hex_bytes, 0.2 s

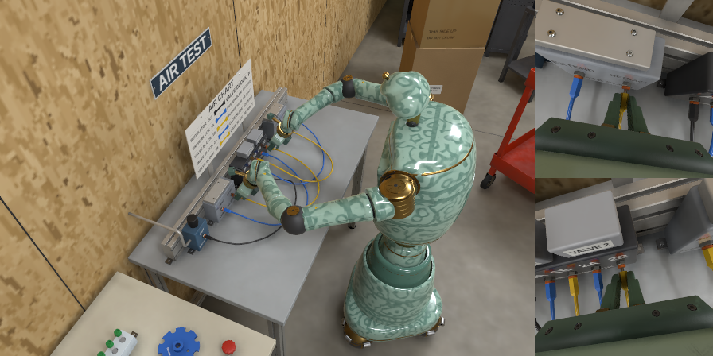R -54 1294 1435, -45 86 22, 43 0 90, 13. L -185 1294 1155, -46 86 22, 42 0 91, 13. Base. Camera 1358, -4 72 69, 100 6 0

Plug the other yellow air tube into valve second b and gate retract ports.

84F7FF82D800800800FFF849808829800800800FFF800800800
